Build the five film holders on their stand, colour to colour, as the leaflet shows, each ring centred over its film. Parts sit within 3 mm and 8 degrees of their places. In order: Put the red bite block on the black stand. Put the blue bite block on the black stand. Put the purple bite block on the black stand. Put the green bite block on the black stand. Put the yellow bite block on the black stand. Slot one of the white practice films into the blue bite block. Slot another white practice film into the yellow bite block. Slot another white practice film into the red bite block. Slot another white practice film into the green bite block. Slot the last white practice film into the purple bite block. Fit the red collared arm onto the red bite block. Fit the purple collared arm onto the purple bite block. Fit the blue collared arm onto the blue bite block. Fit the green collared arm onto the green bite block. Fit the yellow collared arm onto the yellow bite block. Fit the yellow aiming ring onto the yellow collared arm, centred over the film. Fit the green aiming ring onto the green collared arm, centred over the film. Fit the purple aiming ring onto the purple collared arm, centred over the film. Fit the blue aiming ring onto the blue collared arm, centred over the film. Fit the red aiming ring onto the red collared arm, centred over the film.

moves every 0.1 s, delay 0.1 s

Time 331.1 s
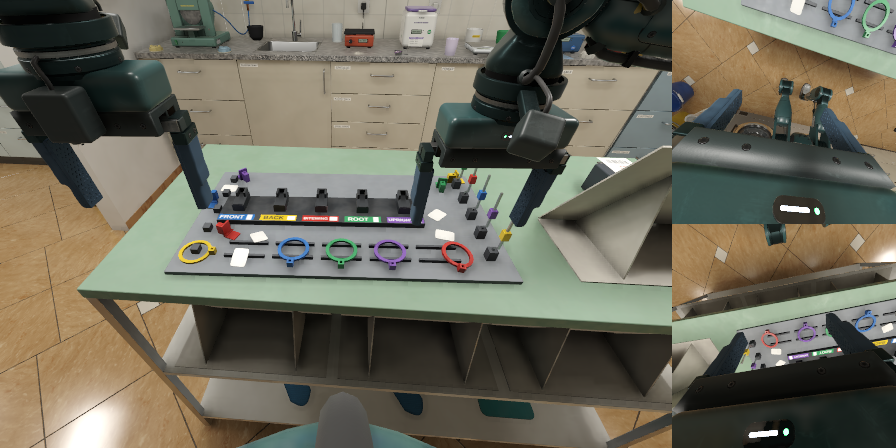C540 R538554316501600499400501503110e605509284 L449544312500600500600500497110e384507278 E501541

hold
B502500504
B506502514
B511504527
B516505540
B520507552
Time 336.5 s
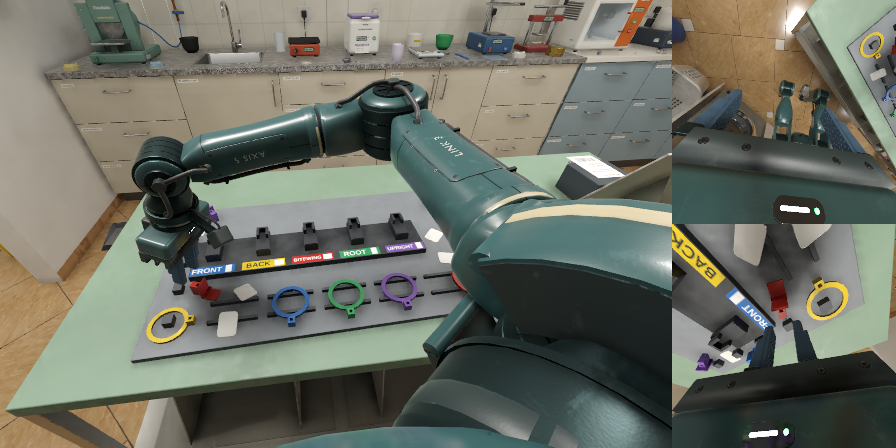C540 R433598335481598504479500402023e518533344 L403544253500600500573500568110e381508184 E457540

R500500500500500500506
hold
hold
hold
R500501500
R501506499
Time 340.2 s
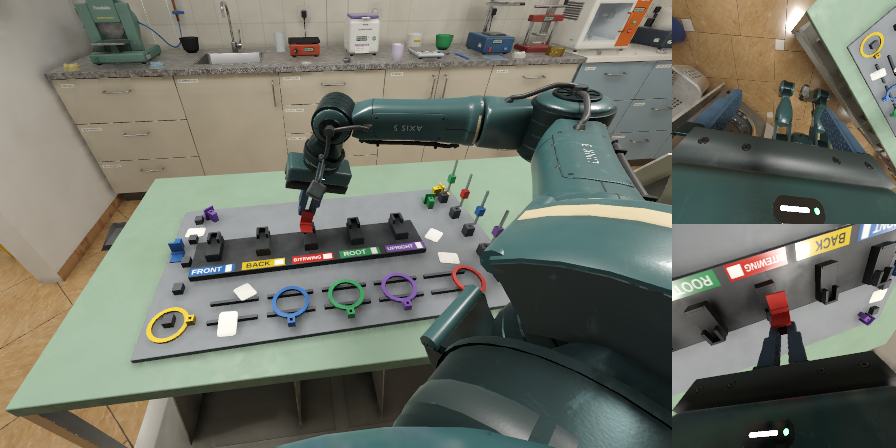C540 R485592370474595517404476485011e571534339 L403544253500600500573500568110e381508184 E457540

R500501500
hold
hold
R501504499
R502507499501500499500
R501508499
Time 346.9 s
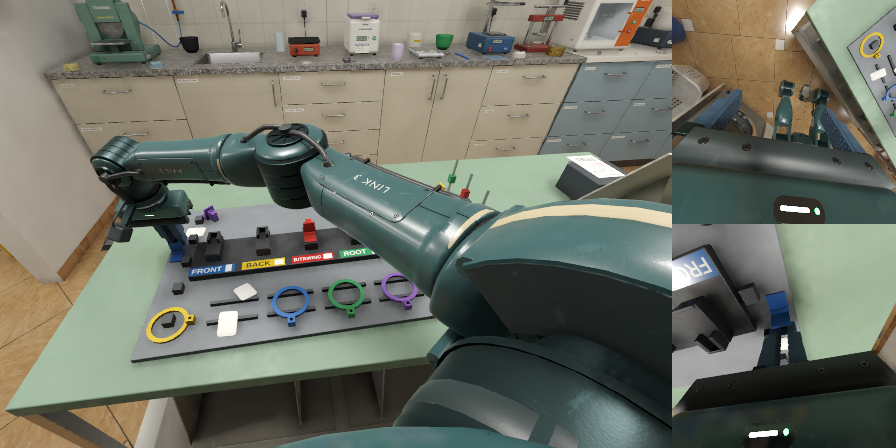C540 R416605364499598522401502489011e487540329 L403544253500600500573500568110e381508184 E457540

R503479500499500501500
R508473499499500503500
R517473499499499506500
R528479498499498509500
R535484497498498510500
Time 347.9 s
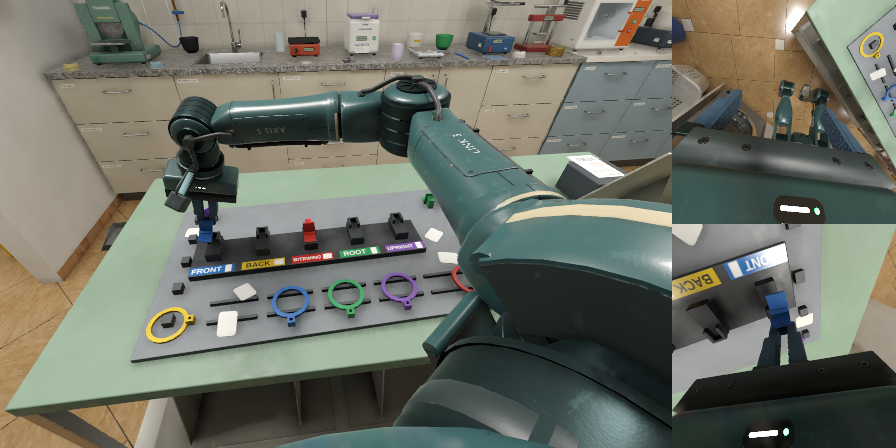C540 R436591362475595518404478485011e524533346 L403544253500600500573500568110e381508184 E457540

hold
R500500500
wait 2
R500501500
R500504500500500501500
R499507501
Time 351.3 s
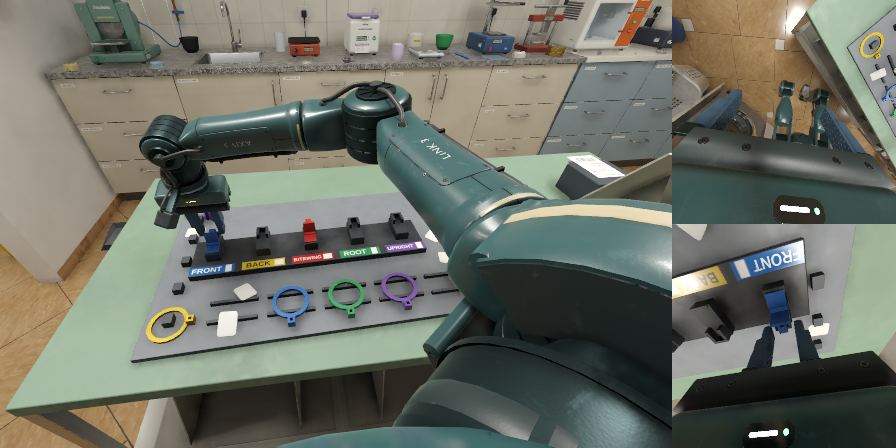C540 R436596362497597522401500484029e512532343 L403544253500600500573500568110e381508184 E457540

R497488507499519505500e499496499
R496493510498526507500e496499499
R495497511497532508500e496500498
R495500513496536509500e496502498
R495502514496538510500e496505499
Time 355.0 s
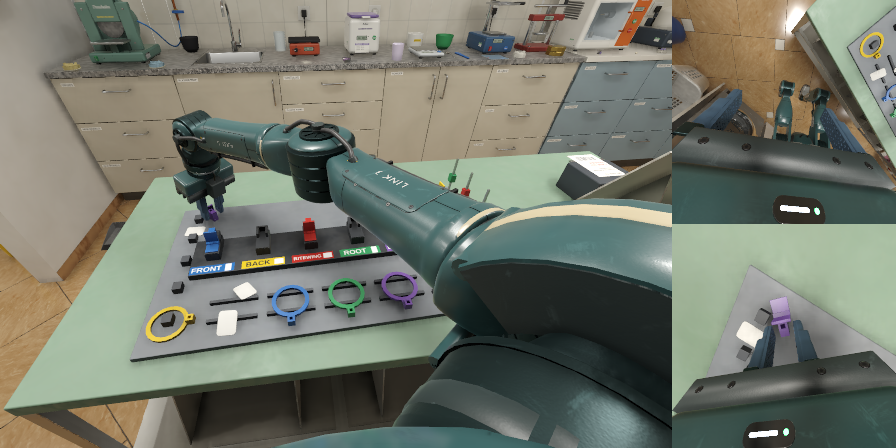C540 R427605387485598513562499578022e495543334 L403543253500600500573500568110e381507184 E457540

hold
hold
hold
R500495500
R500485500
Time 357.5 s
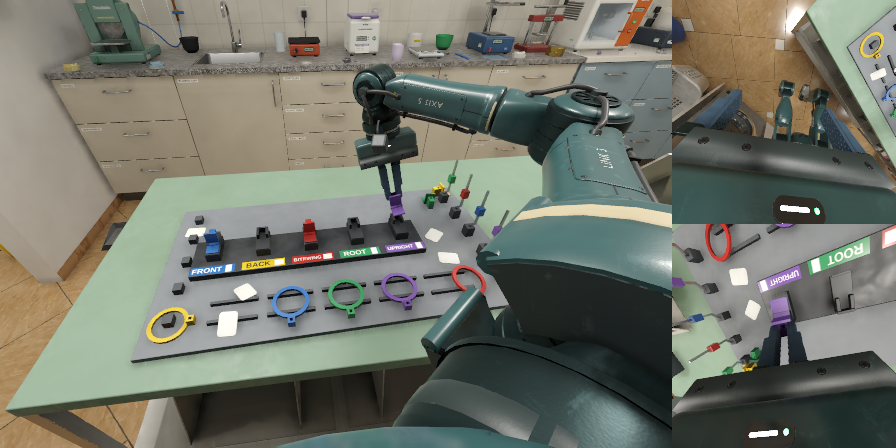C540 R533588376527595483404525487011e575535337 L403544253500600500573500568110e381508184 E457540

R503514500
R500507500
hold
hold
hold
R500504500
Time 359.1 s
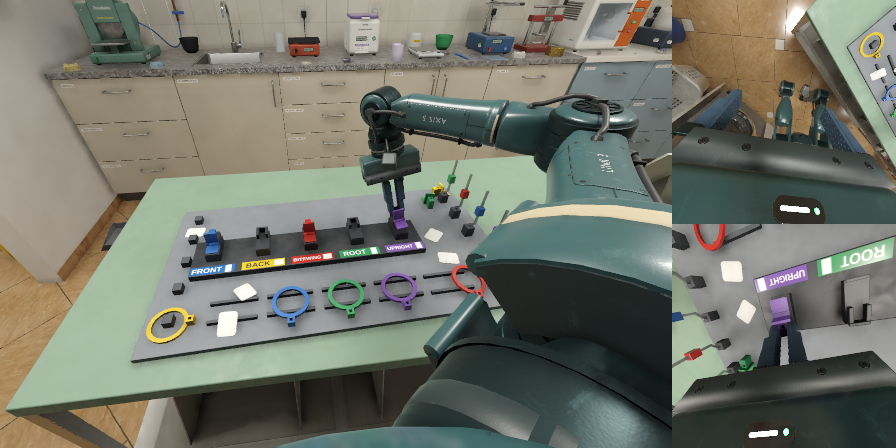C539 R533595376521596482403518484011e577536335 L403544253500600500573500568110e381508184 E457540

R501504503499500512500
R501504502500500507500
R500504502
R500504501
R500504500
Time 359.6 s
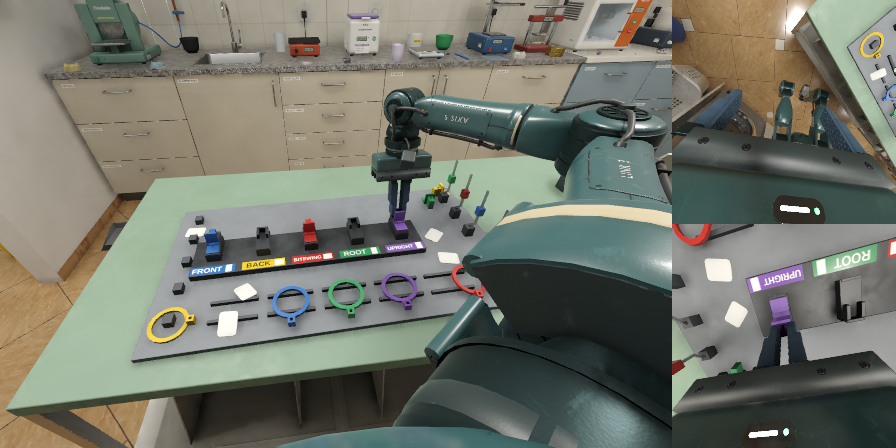C539 R533597376505598479401501484011e582537332 L403544253500600500573500568110e381508184 E457540

hold
hold
hold
hold
R500501501500499500530
hold
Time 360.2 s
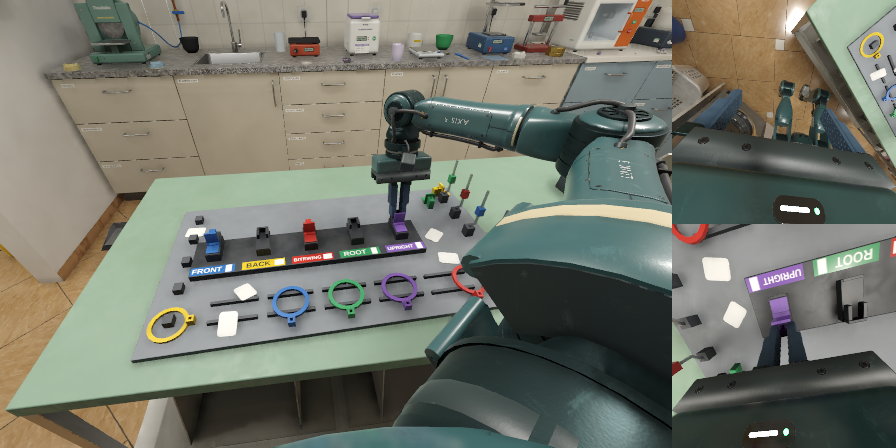C540 R534598376504598479401501484015e582537332 L403544253500600500573500568110e381508184 E457540

R500500500500500500500
hold
hold
hold
R500495500
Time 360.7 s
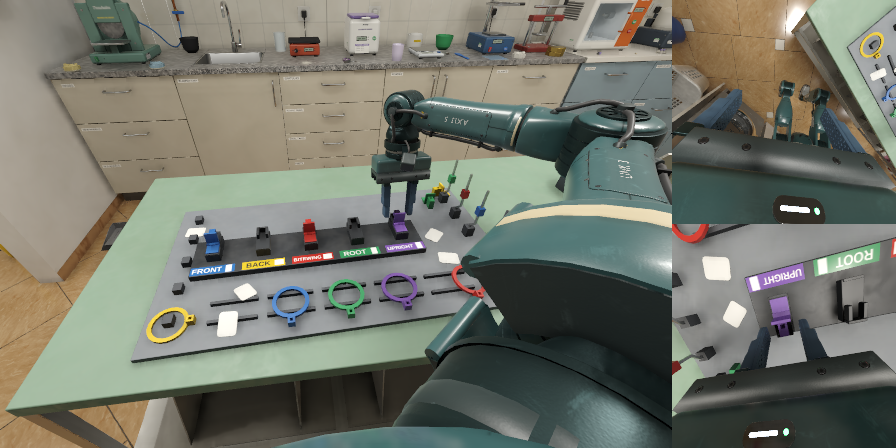C540 R534598376505598479401501484041e582537332 L403544253500600500573500568110e381508184 E457540

R501486500500501500500
R504482503501506498500
R508484507502513496500
R512489511504522494500
R517495516506531491500
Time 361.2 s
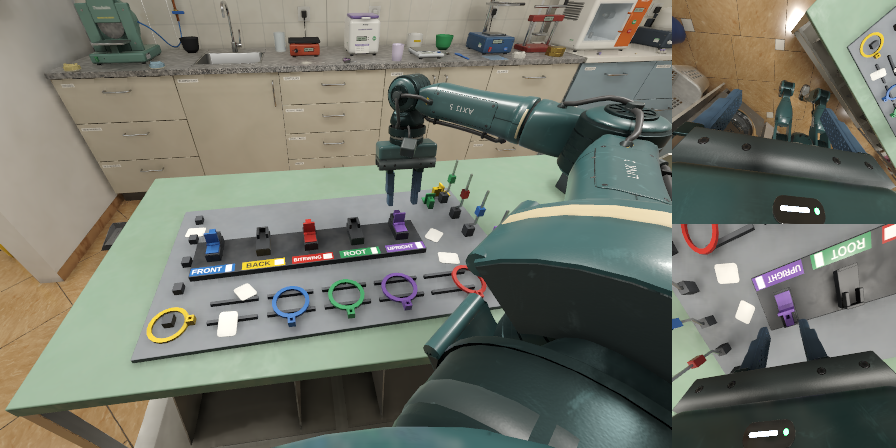C540 R537591379506598482400507504041e583536332 L403544253500600500573500568110e381508184 E457540

R521500519507537490500
R522503520508539491500
R523504520510540491500
R524504520510541491500
R523504520511541492500
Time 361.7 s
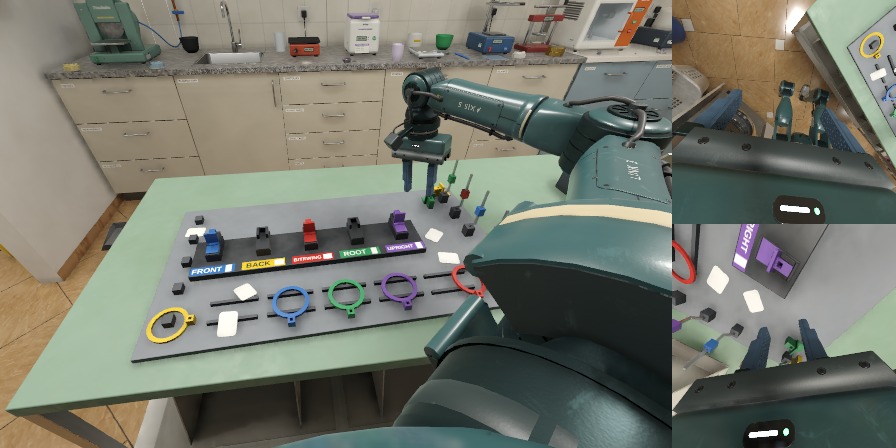C540 R549592390514599491433517572041e583537332 L403544253500600500573500568110e381508184 E457540

R522504521512540493500e499497501 Le500500500
R521504519511537495500
R518505516510532496500
R514509512508524497500
R508511508506515498500
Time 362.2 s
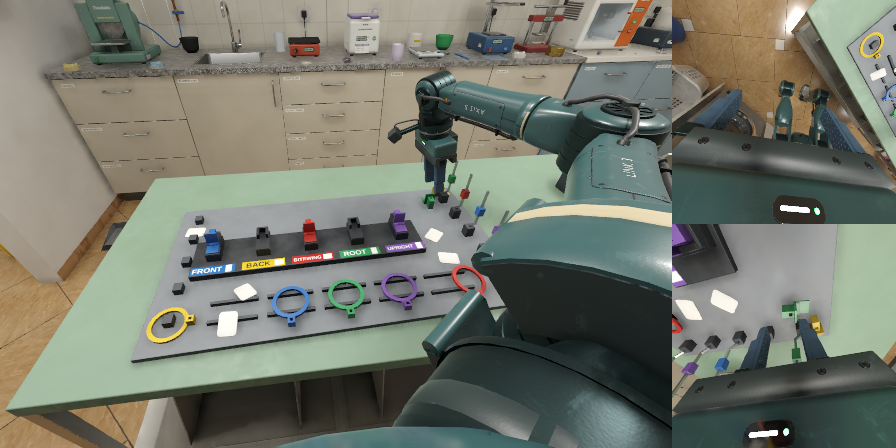C540 R560595399521598499492503600041e582536332 L403544253500600500573500568110e381508184 E457540

R504509504503508499500
R502505501
hold
hold
hold
R499506500
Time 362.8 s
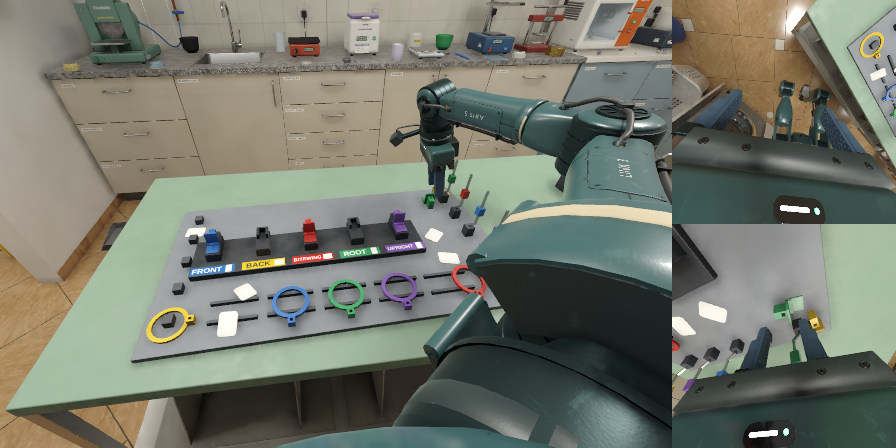C540 R561597400522598500499500600041e582537332 L403544253500600500573500568110e381508184 E457540

R499512500
R499515500
R499514500499500500500
R499512500
R500509500
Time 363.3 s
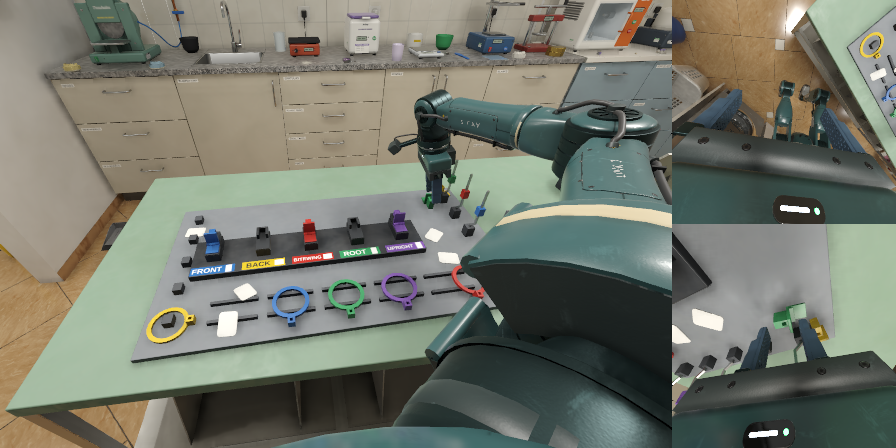C540 R561604400522598499499501600041e580538333 L403544253500600500573500568110e381508184 E457540

hold
hold
R500500500
hold
R500500500500500500460
hold
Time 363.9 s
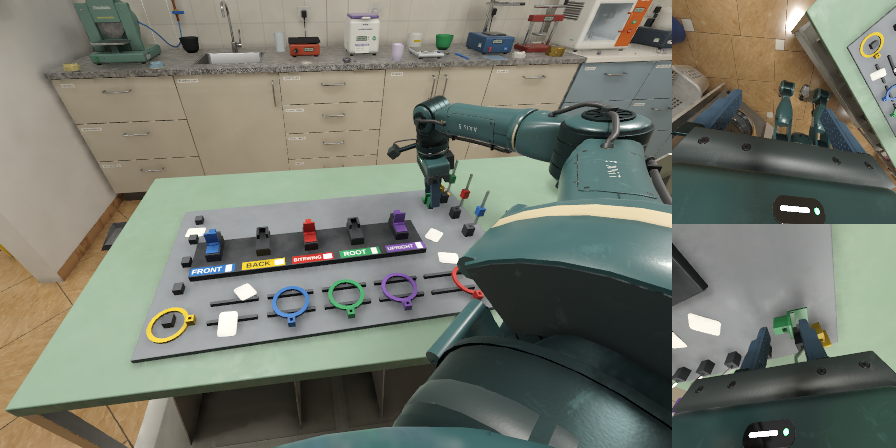C540 R561605400522598499499501600041e580538333 L403544253500600500573500568110e381508184 E457540

hold
hold
hold
hold
R500499500
R500491500
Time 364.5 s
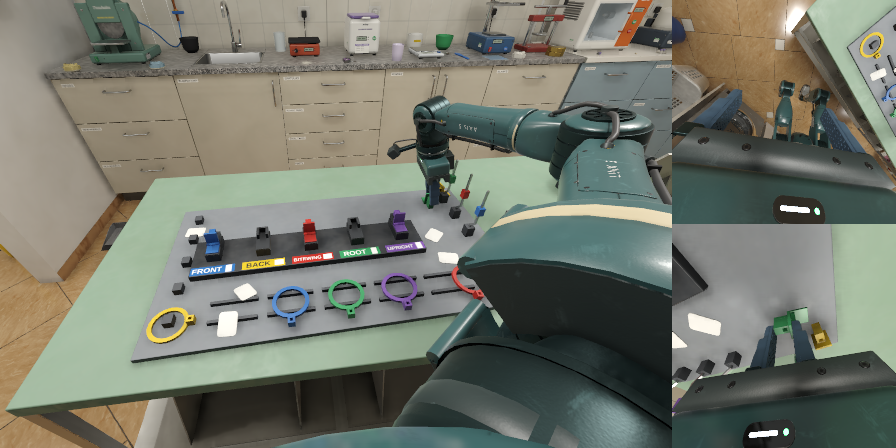C540 R561605400522598499499501600023e580538333 L403544253500600500573500568110e381508184 E457540

R500482499501501500500
R496477498502506500500
R492476495502513500500
R487480492504522501500
R482485490506529502500
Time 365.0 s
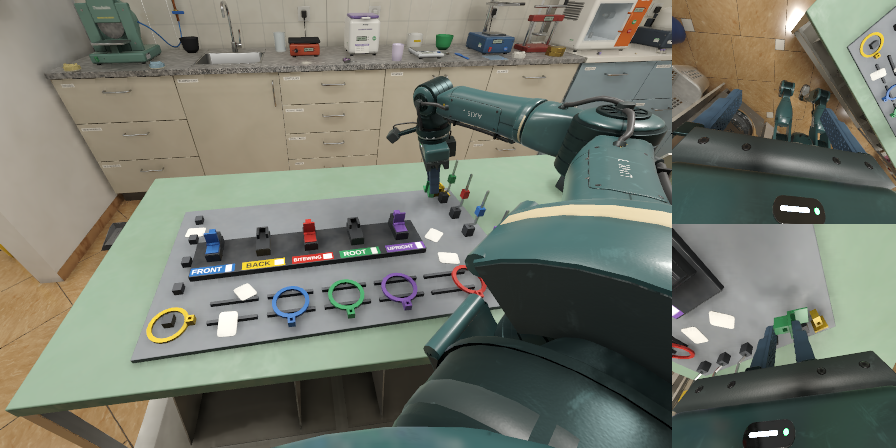C540 R558595398522598499513498599023e582537332 L403544253500600500573500568110e381508184 E457540

R478490487507535502500
R476494486507539502500
R475496486506540503500
R475496486507540503500
R475497485506541502500
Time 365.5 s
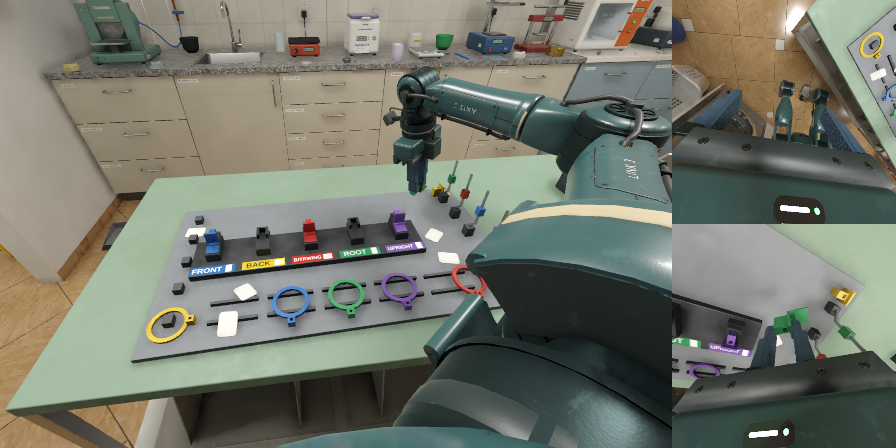C540 R545590391517598500574487566023e582536332 L403544253500600500573500568110e381508184 E457540

R475497486506541503500e497497501
R476496486506541503500e496497502
R476496486505541503500e496498502
R475496486505541503500e495499503
R475496486504541502500e494499503
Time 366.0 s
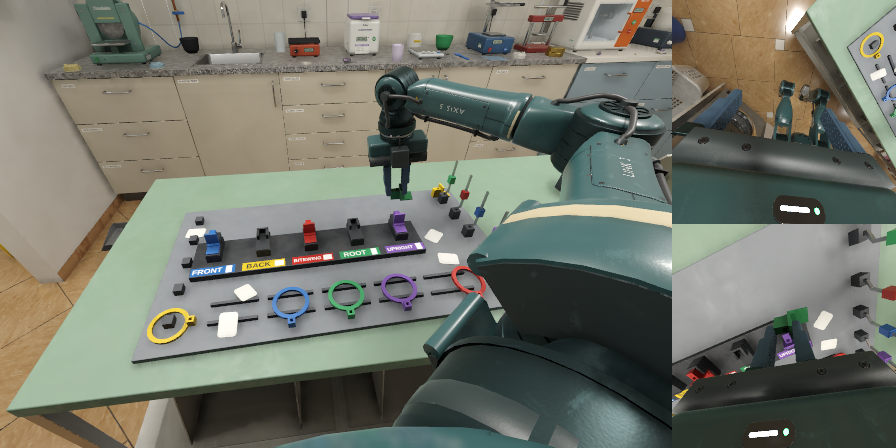C540 R530589383513599500598488485023e580536333 L403545253500600500573500568110e381508184 E457540

R475496485504541502500e493498504
R476496486504541502500e493497504
R476496486503541503500
R476496486503540503500
R477498487503538502500
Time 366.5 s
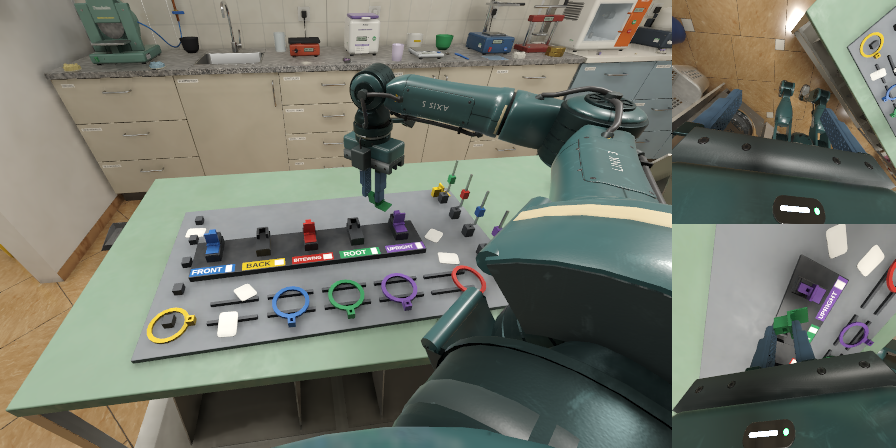C540 R518586376509600500565494424023e577535335 L403544253500600500573500568110e381508184 E457540

R478500488502535502500
R483505490501528502500
R488510493501520502500
R494514496501512501500
R498514499
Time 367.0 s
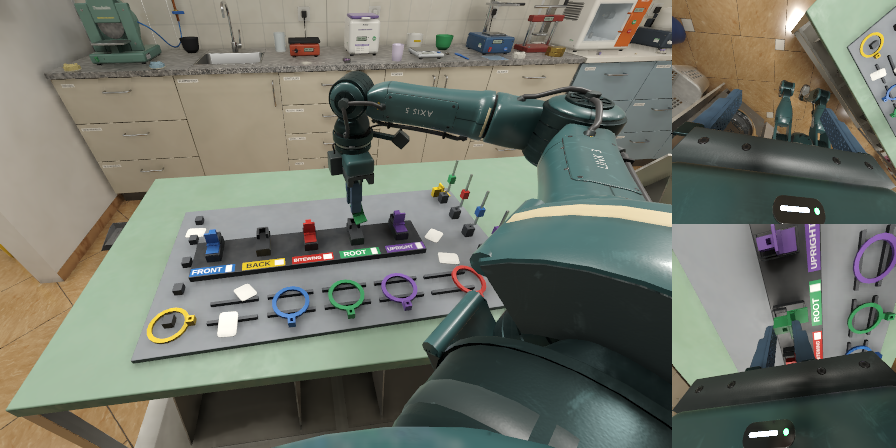C540 R508590370506600500517499401023e573535338 L403544253500600500573500568110e381508184 E457540

R500509500
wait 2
R500500500
R500501500
R500503501
R501505501
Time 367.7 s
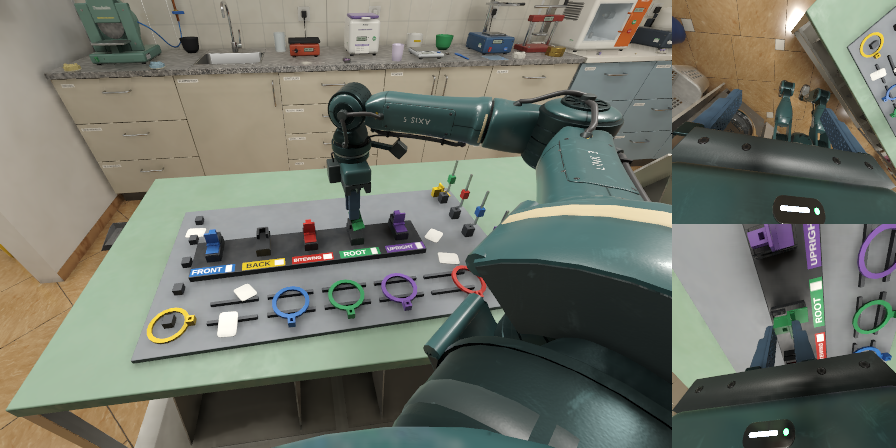C540 R508593370506600500516499401023e573536338 L403544253500600500573500568110e381508184 E457540

R500506501
R500506500500501501500
R499504500
R498502500
R497502500500500502500
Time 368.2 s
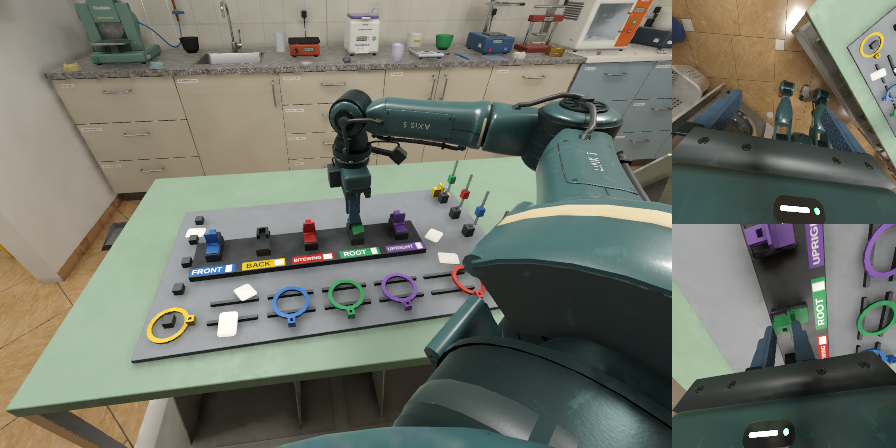C540 R508595371505600500515500401023e573537338 L403544253500600500573500568110e381508184 E457540

R497502500499500504500
R499501502498500509500
R500501503498500514500
R501502503498500514500
R502503503499500512500
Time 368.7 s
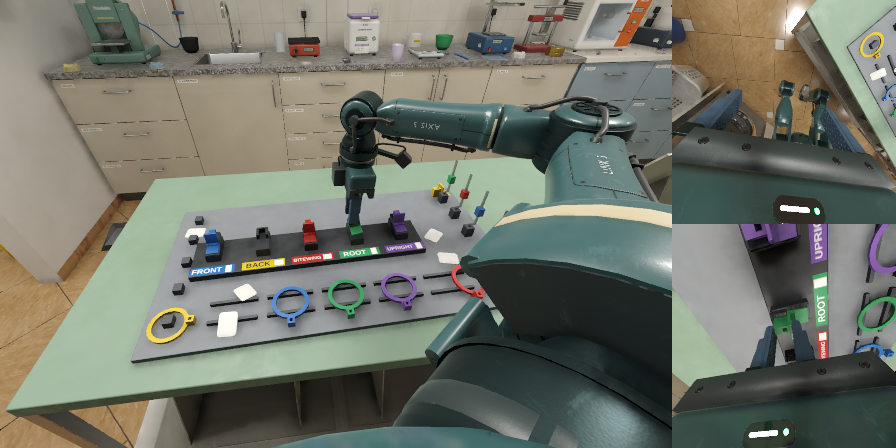C539 R508596371490599497515499401023e579537334 L403544253500600500573500568110e381508184 E457540

R501504503500500507500
R500505502
R500505501
hold
R500502501
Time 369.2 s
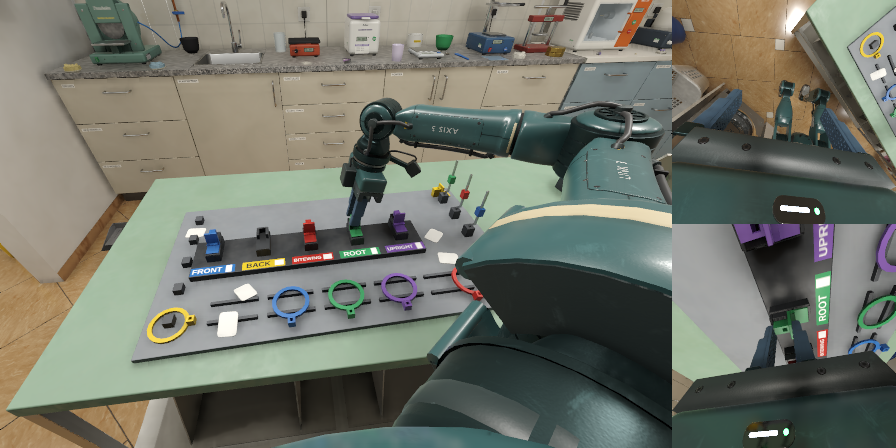C540 R508598371482598496516499401023e582538333 L403544253500600500573500568110e381508184 E457540

hold
hold
R500502501500500500516
hold
hold
hold
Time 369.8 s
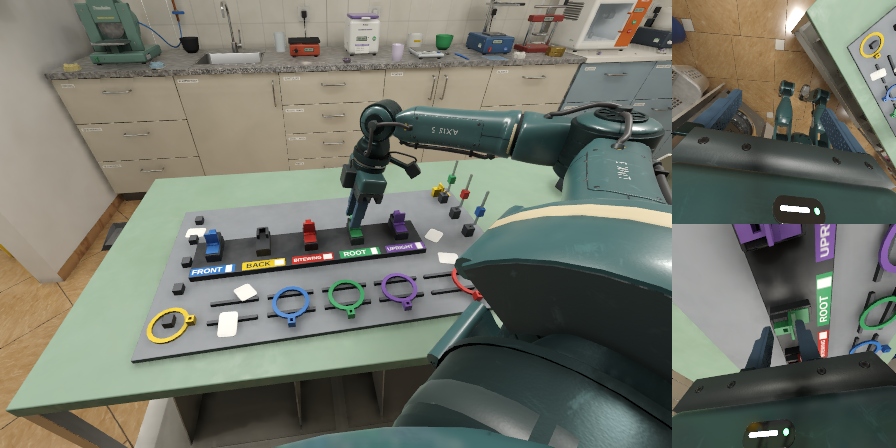C540 R508599371482598496516499401036e582538332 L403544253500600500573500568110e381508184 E457540

hold
hold
R501495500
R501488500
R501479498500500499500
R502470494501500498500
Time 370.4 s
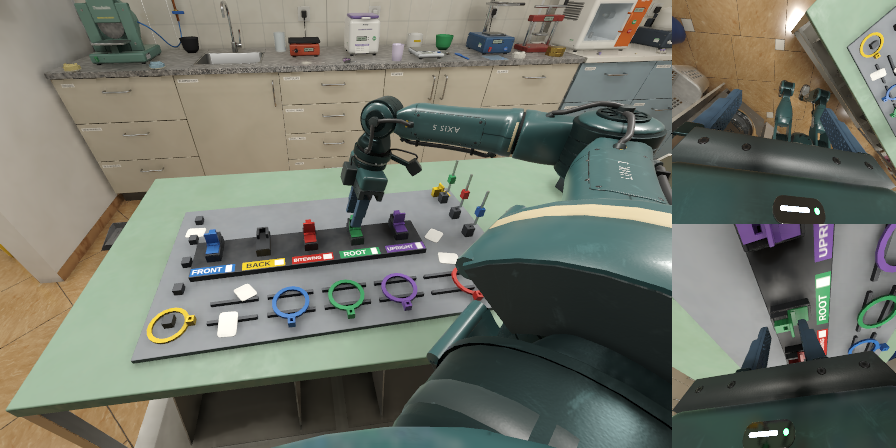C540 R509596371482598496516499401039e582537332 L403544253500600500573500568110e381508184 E457540

R503464491501500497500
R504460490500500496500
R504461490500500496500
R504464490500500496500
R503470492500500496500
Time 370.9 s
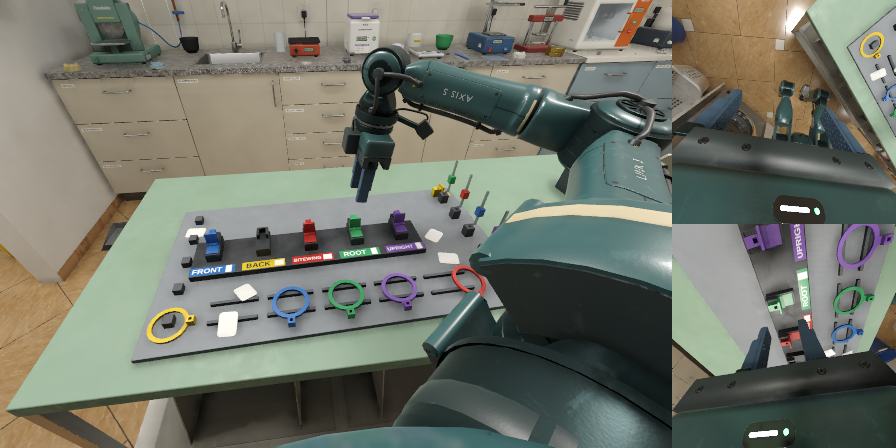C540 R511574366488599498515500401039e582534332 L403544253500600500573500568110e381508184 E457540

R502479494500500497500
R501488496
hold
R500499500
hold
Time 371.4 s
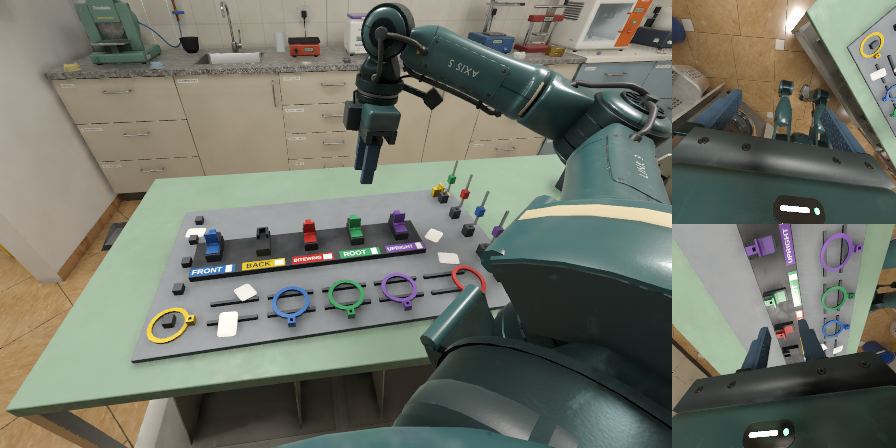C540 R511566364491600498515499401039e581533333 L403544253500600500573500568110e381508184 E457540

hold
B498498505
B495494519
B490489537
B487484550
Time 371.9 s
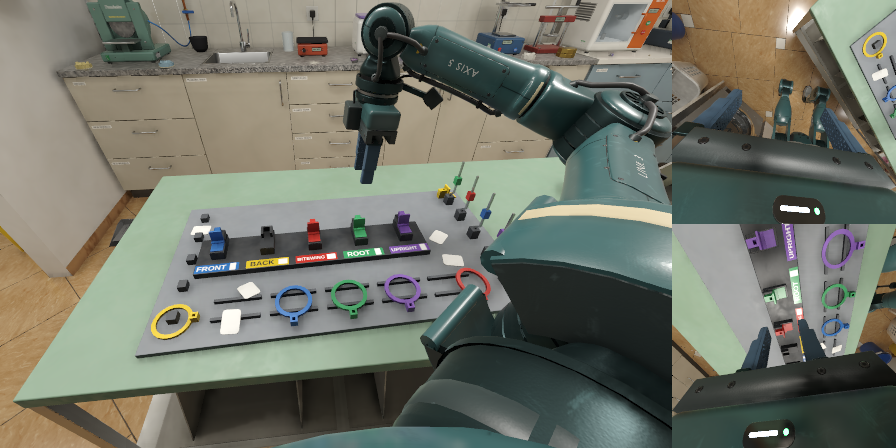C540 R511566364491600498515499401039e581533333 L403544253500600500573500568110e381508183 E457540

B486482554
B487484549
B490489536
B495495518
hold
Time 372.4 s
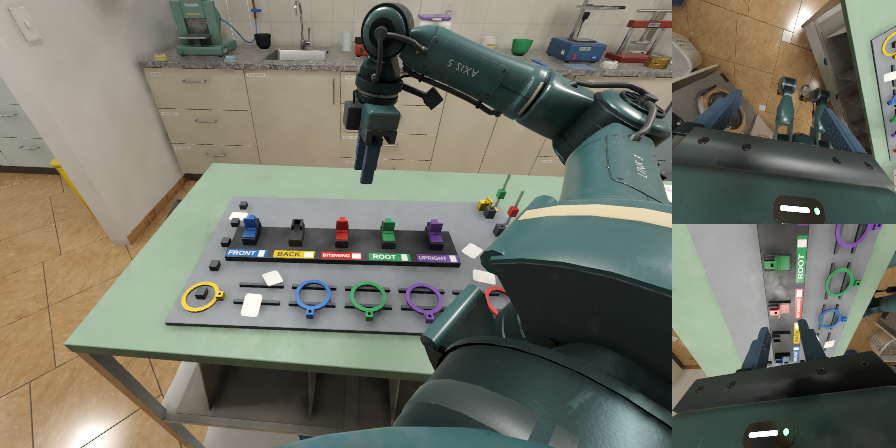C539 R511566364491600498515499401039e581533333 L403544253500600500573500568110e380508185 E457540

hold
hold
hold
hold
R508501503500496500503
R519503507500491500500
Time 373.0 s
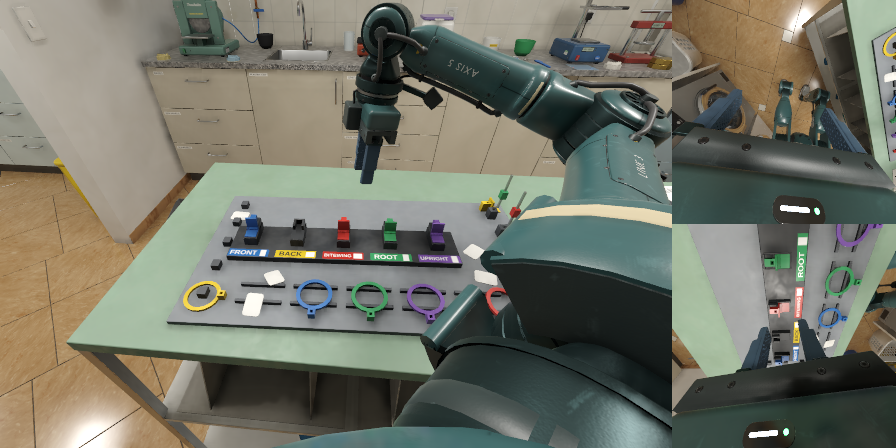C540 R512566364491600498516499401039e581533333 L403544253500600500573500568110e381508184 E457540

R531504512499485499500
R540505516499480499500
R548507519499475499500
R554508521498472500500
R557507522498472500500
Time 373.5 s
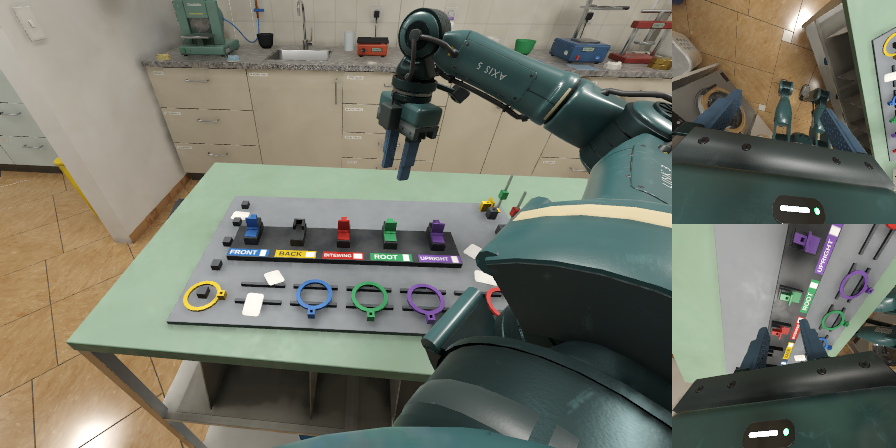C540 R533569372493599492551496414042e590535326 L403544253500600500573500568110e381508184 E457540

R557507522499471500500
R556507522498471501500
R557508522498471501500
R557508522498471501500
R556507522498472502500
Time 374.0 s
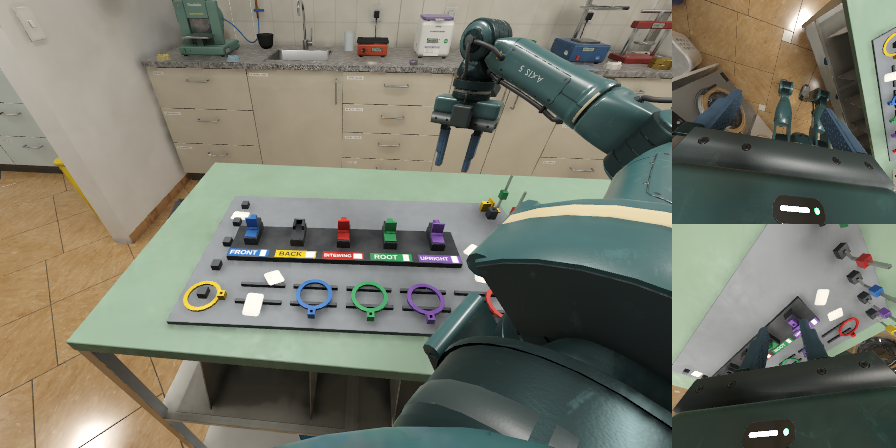C540 R565573384497599484588495453042e592536324 L403544253500600500573500568110e381508184 E457540

R553508522498473502500
R550511520498475502500
R539521516498479501500
R527532512499485501500
R515539507499491500500
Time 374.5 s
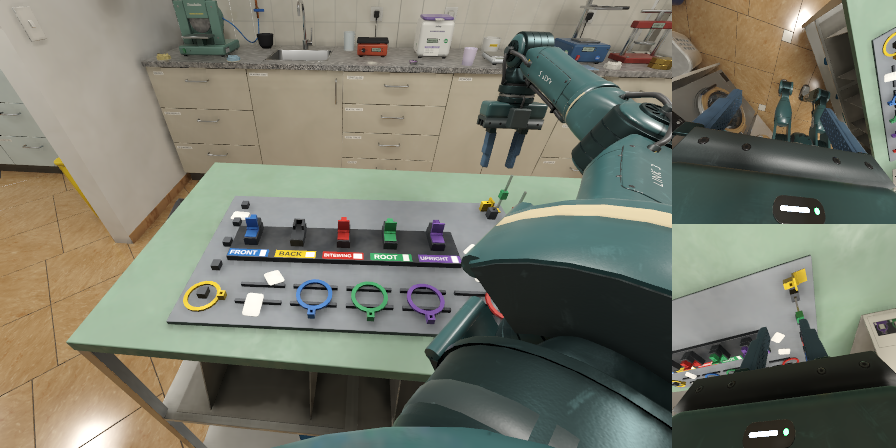C540 R591581393500598478600499496042e583536331 L403544253500600500573500568110e381508184 E457540

R506540504
R502532502
R501521501
R500510501
hold
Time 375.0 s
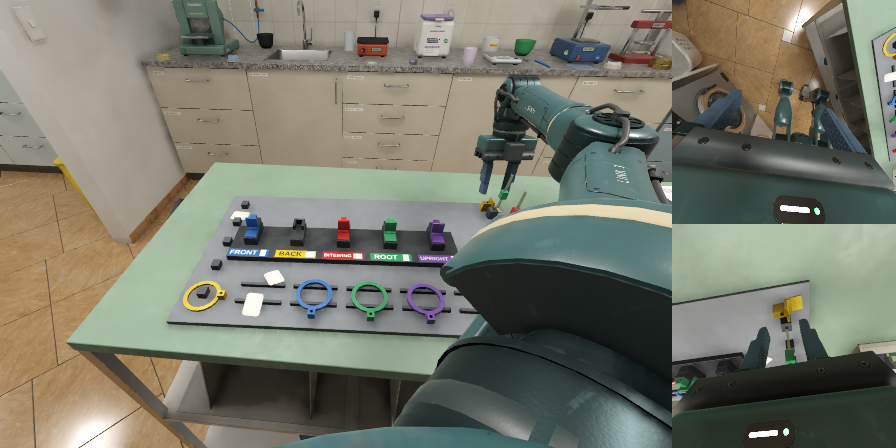C540 R594597394501597477600499501042e581539333 L403544253500600500573500568110e381508184 E457540

R499500500
hold
hold
R499506499500499500500
R499512499
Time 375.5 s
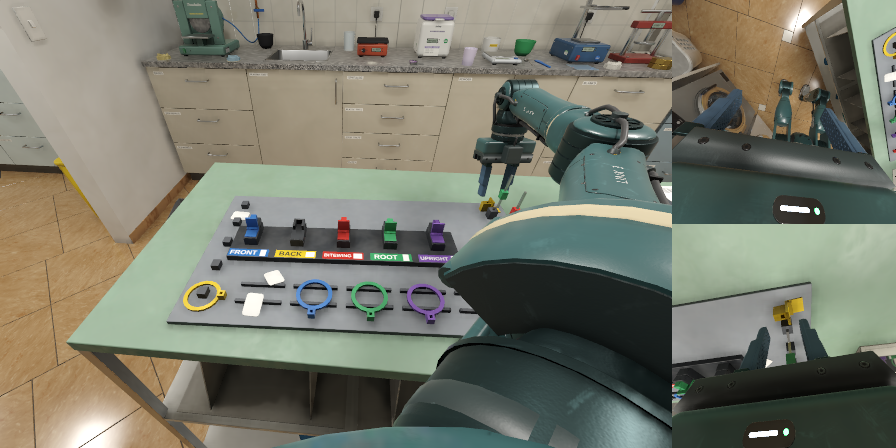C540 R594598394501597478600499502042e582540332 L403544253500600500573500568110e381508184 E457540

R500514499
R499514500
R500512500
R500508500
R500504500
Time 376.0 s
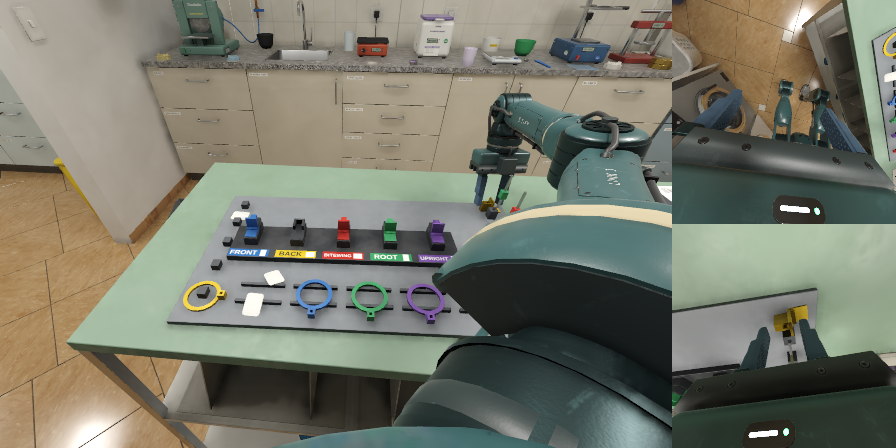C540 R594605394501597477600499502042e581541333 L403544253500600500573500568110e381508184 E457540

hold
hold
R500500500500500500460
R500500500500500500460
R500500500500500500460
hold
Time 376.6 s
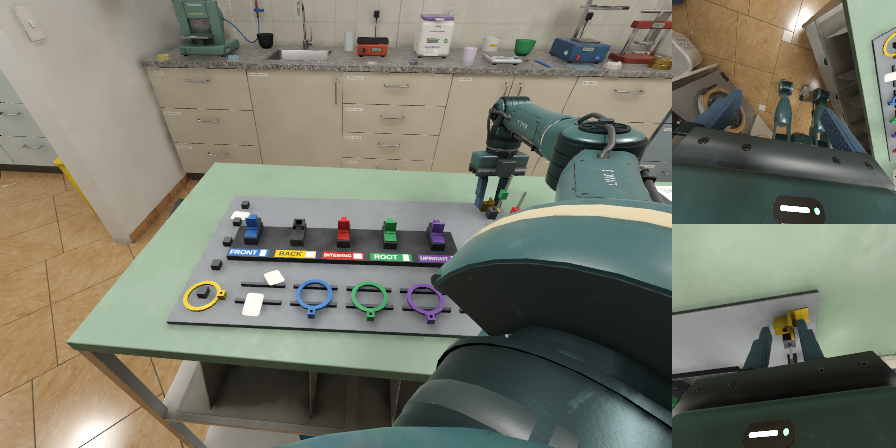C540 R594606394501597478600499502027e581542333 L403544253500600500573500568110e381508184 E457540

hold
hold
R500498500
R500491500
R500481500
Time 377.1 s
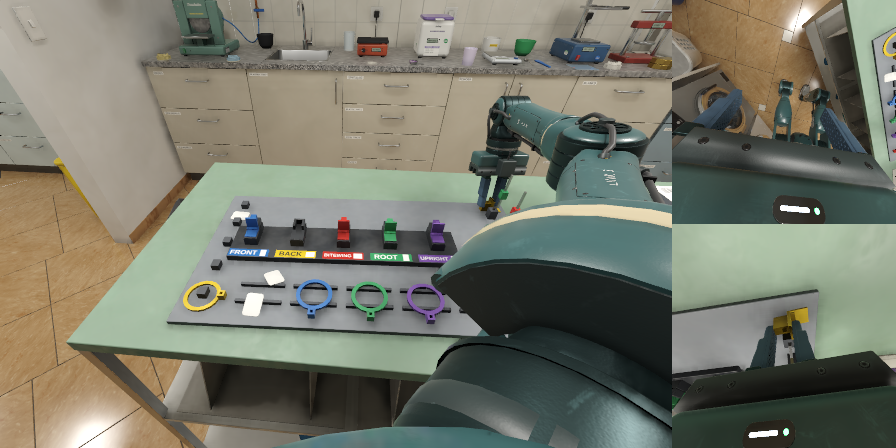C540 R594604394501597478600499502023e581541333 L403544253500600500573500568110e381508184 E457540

R500468500
R500459500
R497456498500502500500
R489457497501505500500
R474466494501511501500
